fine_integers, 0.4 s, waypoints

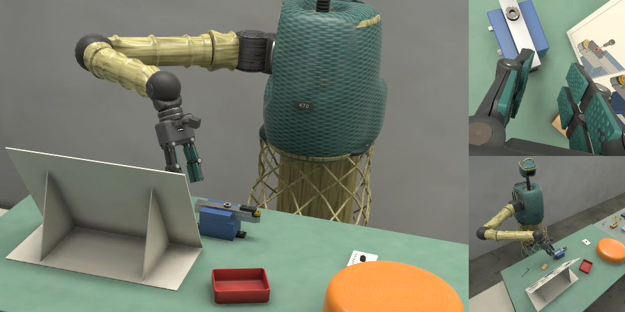R 781 -155 139, 26 40 -88, 83 -56 0, 39. Camera 2304 463 902, -87 -28 -39, -33 94 4
78072,-15537,13933,-25034,-13350,-6356,3921

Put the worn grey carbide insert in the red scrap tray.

78411,-5269,13569,-27786,-7193,-8741,4002
